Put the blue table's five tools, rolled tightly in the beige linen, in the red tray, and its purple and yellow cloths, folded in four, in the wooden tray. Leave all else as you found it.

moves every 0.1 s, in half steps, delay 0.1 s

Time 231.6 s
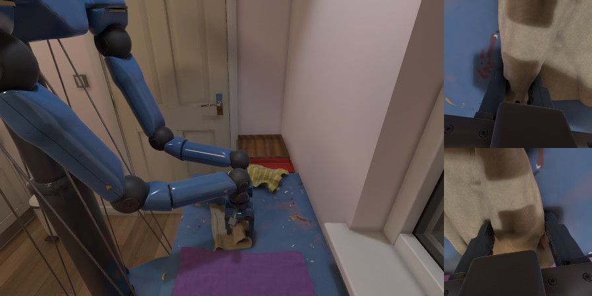C530 R508672392500600500600500492070e435599362 L510672421500600500400500508032e435601447

hold
hold
hold
hold
hold
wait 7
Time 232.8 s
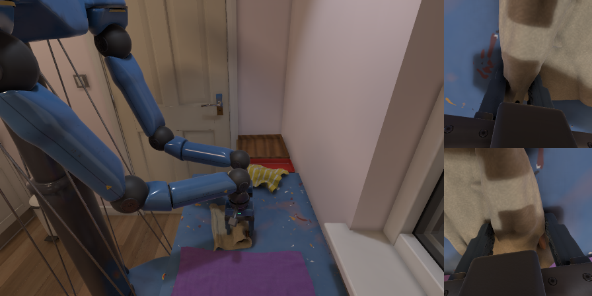C530 R508672392500600500600500492070e435599362 L510672421500600500400500508032e435601447

hold
hold
hold
hold
hold
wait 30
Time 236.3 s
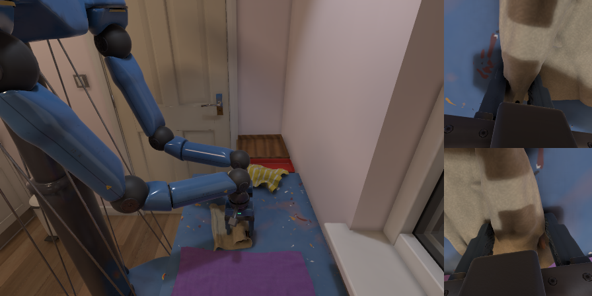C530 R508672392500600500600500492070e435599362 L510672421500600500400500508032e435601447

hold
L498500500500500500504
hold
hold
hold
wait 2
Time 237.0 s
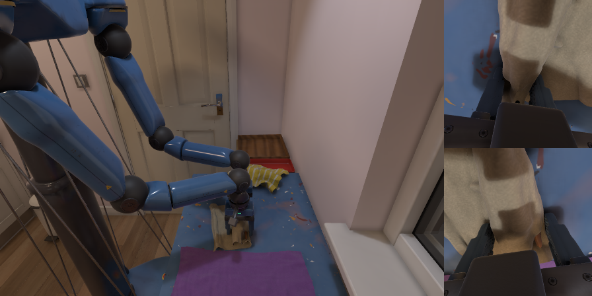C530 R508672392500600500600500492070e435599362 L510672421500600500400500508036e435601447

hold
R500482498500500500497
R502462496
R502458496500500500494
R502464496
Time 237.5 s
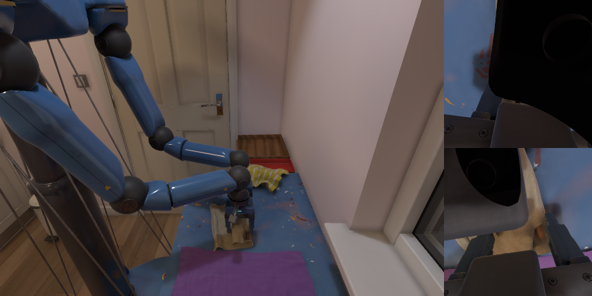C530 R508667391501600500600499492070e434600361 L510672421500600500400500508036e435601447

R502472496500500502493
R504480494500502502493
R504490494500516500500
R504496494500530500493
R502498494500534500500
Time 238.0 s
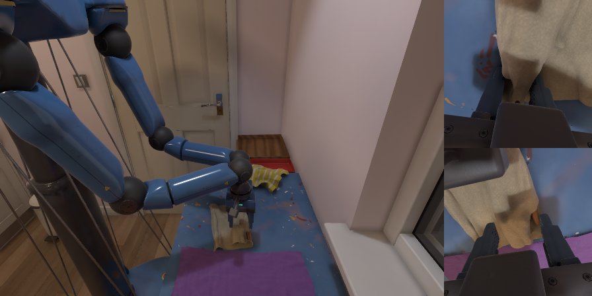C530 R509661390500600500598500481050e434600361 L510672421500600500400500508036e435601447

R502498494500534500492
R502500494498534500500
R504500494500534500494
R504498494500536500500
R504498492500536500494
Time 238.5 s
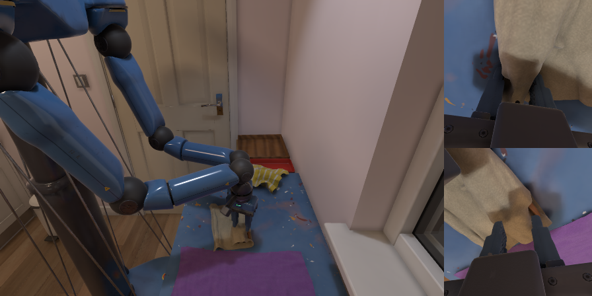C530 R510661388500600500588500452036e435599361 L510672421500600500400500508036e435601447

R504500492500534500500
R504500492500534500494
R504498490500534500500
R504498490500534500494
R504500492500534500500
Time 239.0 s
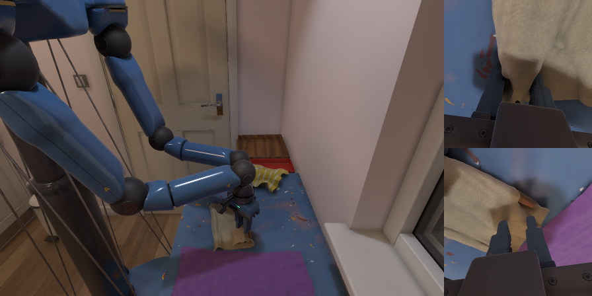C530 R511661386500600500567500426018e435599360 L510672421500600500400500508036e435601447

R504500492500534500494
R506498490500536500500
R506498490500536500496
R504500490500534500500
R504500490500534500497
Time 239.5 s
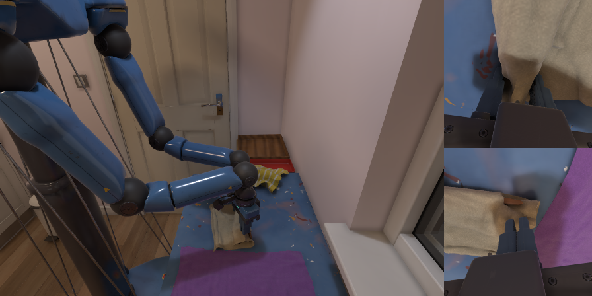C530 R512661383500600500538500407005e436599359 L510672421500600500400500508036e435601447

R506498490500534500500
R506498490500532500500
R502500494500520500500
R500500498
hold
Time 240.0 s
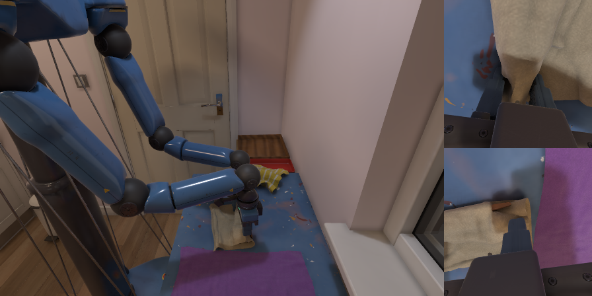C530 R513661381500600500513500401000e437599359 L510672421500600500400500508036e435601447

hold
hold
R502498502500500500520
R506498502500500500540
R506500502
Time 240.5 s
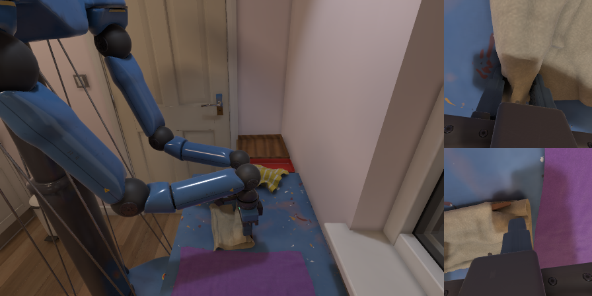C530 R514661381500600500513500401006e437599359 L510672421500600500400500508036e435601447

R504500502500500500540
R504500504500500500539
R506500504
hold
hold
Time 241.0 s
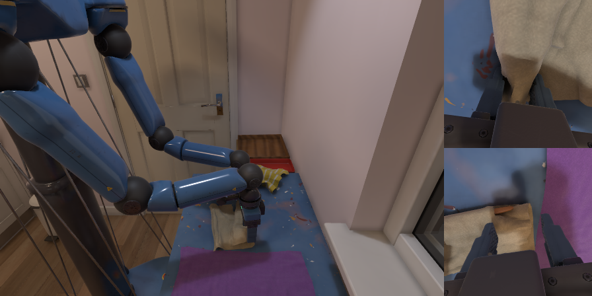C530 R515661382500600500513500401060e439598359 L510672421500600500400500508036e435601447

hold
R516498499
R534498501
R540498502
R538500502
R538500502
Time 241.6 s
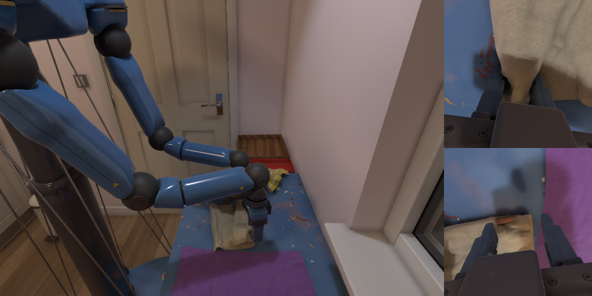C530 R522661382499600500513500401060e447594361 L510672421500600500400500508036e435601447

R534498501
R520498501
R506500500
hold
R500498500
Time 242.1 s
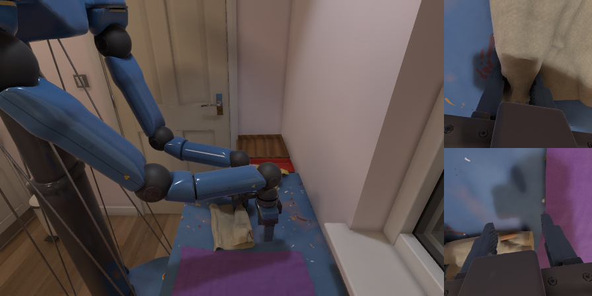C530 R528661382500600500513500401060e452590362 L510672421500600500400500508036e435601447

hold
hold
R484500497502500500496 L500500500500500500503
R468502491504500500500 L500500500500500500506
R462504490506500500496
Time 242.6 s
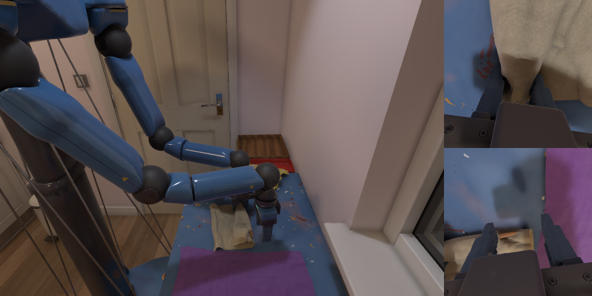C530 R524661381500600502513502401056e448593360 L510672421500600500400500508036e435601447

R466504491506500500500 L500498498500500500508
R472506493506500502496 L500498500
R478508495504500502500
R484508497504500502496
R490510498506500502500 L500500500
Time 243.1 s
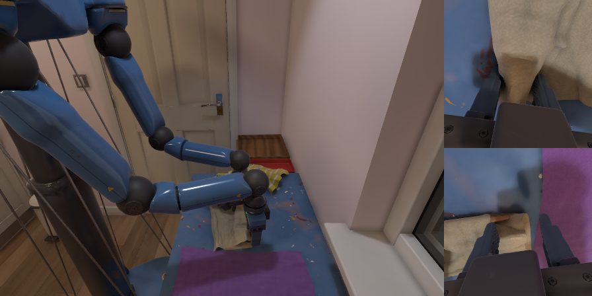C530 R518663380499600507513507401052e441597358 L510672421500600500400500508044e435601447

R494514498504500500496
R498516498
R500520500500500500496
R500522500500500500496
R500522500
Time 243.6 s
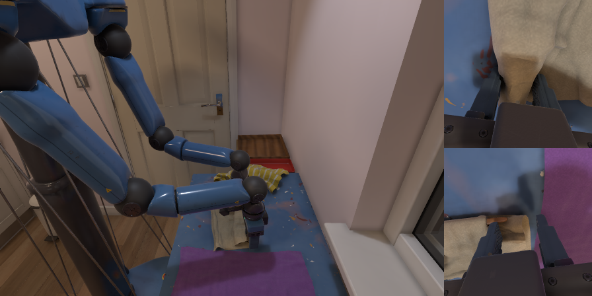C530 R517669379499600509513509401044e440598357 L510672421500600500400500508044e435601447

R500518500500500500496
R500514500
R500512500500500500496
R498510500
R498510500500500500496
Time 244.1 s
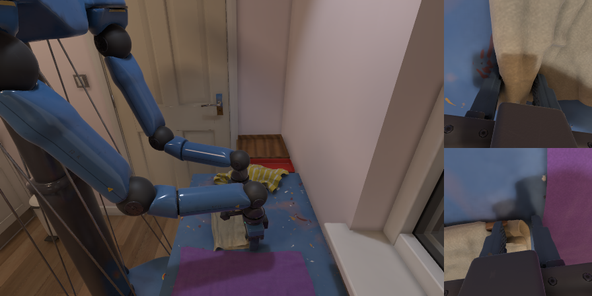C530 R517672379499600509513509401036e441597357 L510672421500600500400500508044e435601447

R498510500
R498512498498500500496
hold
R496512496498500502496
hold
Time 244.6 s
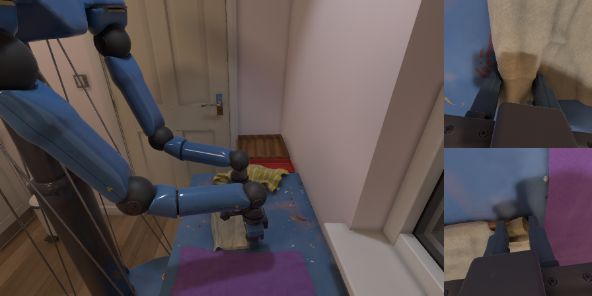C530 R517672380499600510513510401025e442597357 L510672421500600500400500508044e435601447

R498512496496500500496
hold
R496512496498500500496
hold
R496512496496500502496
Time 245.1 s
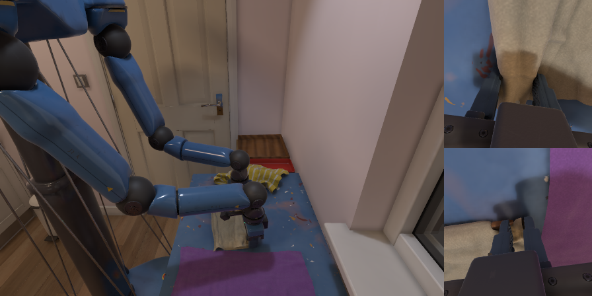C530 R517672380500599510513510401018e441597357 L510672421500600500400500508044e435601447

hold
R496512496498500500496
hold
R496512496498500502497
hold
